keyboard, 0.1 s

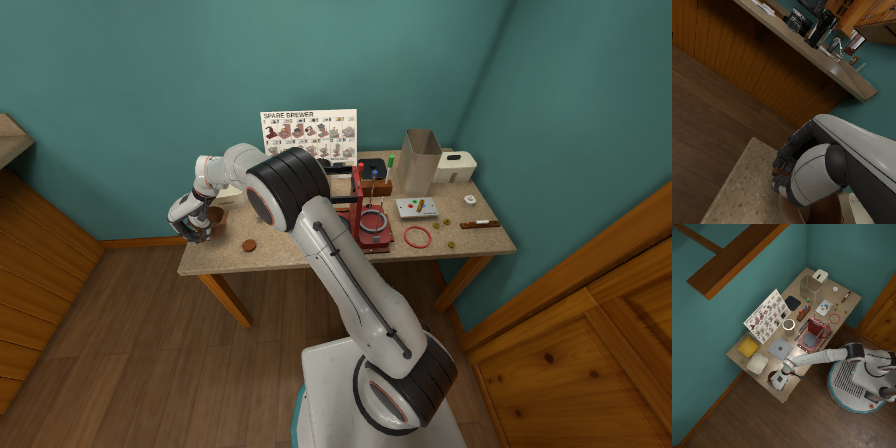R -462 687 512, 0 100 -1, -100 0 0, 8, tips 21 51 176, 33 80 178, 9 81 178, -14 60 80, -31 60 72. Base. Camera 785, 0 77 64, 100 0 0

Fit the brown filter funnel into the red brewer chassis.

> d11 r8 w4 e4 x8
